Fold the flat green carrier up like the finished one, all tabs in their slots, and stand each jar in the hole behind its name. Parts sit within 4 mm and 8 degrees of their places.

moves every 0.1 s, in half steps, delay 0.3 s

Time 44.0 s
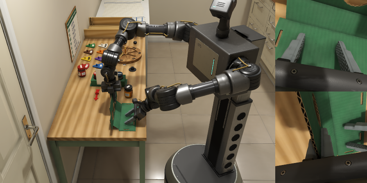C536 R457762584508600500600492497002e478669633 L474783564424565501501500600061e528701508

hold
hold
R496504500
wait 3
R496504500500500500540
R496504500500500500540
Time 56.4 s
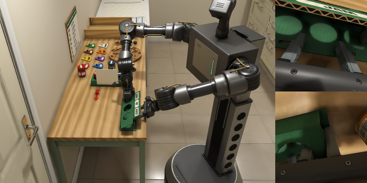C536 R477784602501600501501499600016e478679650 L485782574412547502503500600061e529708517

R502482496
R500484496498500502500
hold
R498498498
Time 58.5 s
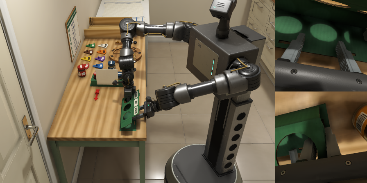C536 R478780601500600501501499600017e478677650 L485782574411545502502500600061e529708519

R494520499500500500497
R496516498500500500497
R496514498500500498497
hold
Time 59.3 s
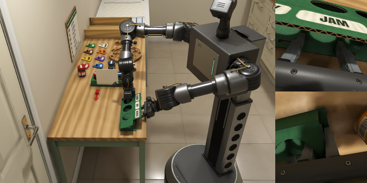C536 R477784602500600502502498600014e478679650 L485782574411545502502500600061e529708519

R496514498501500488500
R496514498500500480500
R496512498501500476500 L498520498501502494497
R496512498500500478500
R496512498502500484500 L498518498499500492497
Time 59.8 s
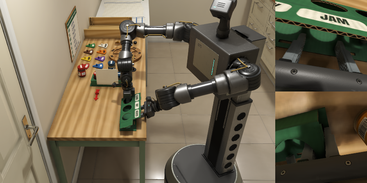C536 R477784602504600502502498600014e478679650 L485782574411545502502500600058e529708518

R496514498501500490497 L506510499499498488500
L517498496502498484497
L527492489506502483500e514526441
L530486479510506481500e509504431
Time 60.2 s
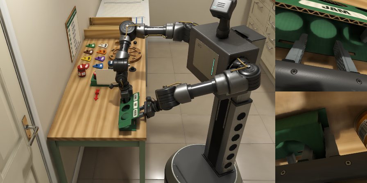C536 R477784602516599501501498600014e478680649 L485782574411546502502500600052e529708519

L529482469516510478500
R496514500502500500497 L528478463521512474500
L529476455523512470500
L531476453523512470497
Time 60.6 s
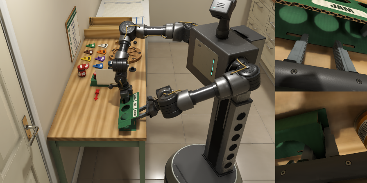C536 R477784602517599501501499600014e478680649 L491780572417555506504496600049e531712509

L531474451523514470500
L530472449523514470500
L525468450523514470500
L521468452523514470500
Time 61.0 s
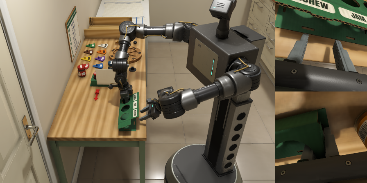C536 R477784602517599501501499600014e478680649 L497775563429568521509479597048e531698492

L513466455525514470500
L506466458525514470500
L494464463523514470500
L487464466523514470500e533460455
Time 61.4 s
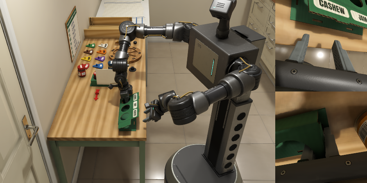C536 R477784602517599501501499600014e478680649 L502770555444575536512465593046e538688471

L475464469523514470500
L467466472523514470500
L456470479523514470500
L448474482523514470500
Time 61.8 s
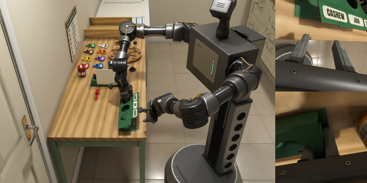C536 R477784602517599501501499600014e478680649 L502762547466577554512446584046e547681458

L441484488523514470500
L439494487523512472500
L449504493519510476500
L461512492514508481500
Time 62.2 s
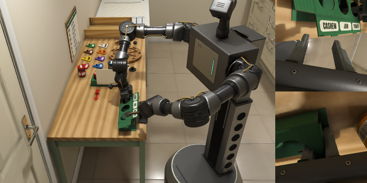C536 R477784602517599501501499600014e478680649 L495756543484573566508434575046e548678457

L476510495
hold
L496500500500500500500
hold
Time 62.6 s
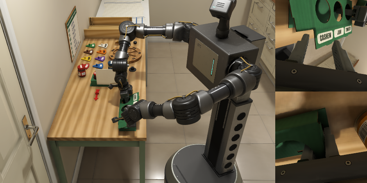C536 R477784602517599501501499600014e478680649 L484756541501565576500424565046e541682465

hold
L492522503500498500500
L489540507
L491550513502498500500
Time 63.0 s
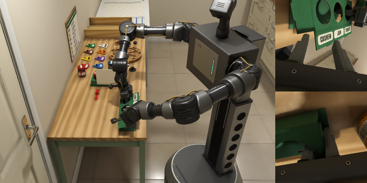C536 R477784602517599501501499600014e478680649 L484756541502564576500423564046e541683467

L492544517
L494538521
R498514500502498498500 L495530526
L495522526
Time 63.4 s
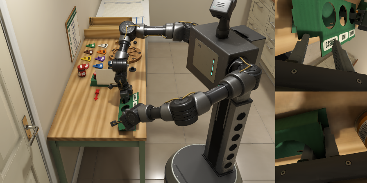C536 R477784602517599501501499600014e478680649 L483761542501564577500423564046e540687469

L495518526
L498512518
hold
L499504506
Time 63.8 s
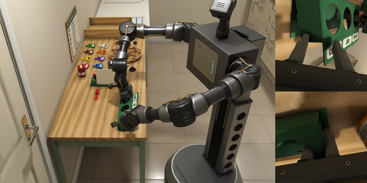C536 R477784602517599501502499600014e478680649 L483767547501564577500423564046e538691472

hold
hold
hold
R500514502502498498509
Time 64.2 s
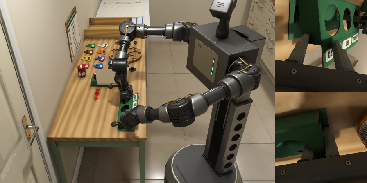C536 R477784602517599501501499600014e478680649 L483768548500564577500423564046e538692473

hold
hold
hold
hold
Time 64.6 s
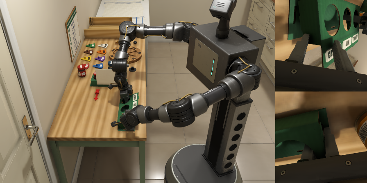C536 R477784602517599501501499600014e478680649 L482768548500564577500423564046e538692473

L498512502
L500522502
L500530502498500500500
L500534502
L498538502
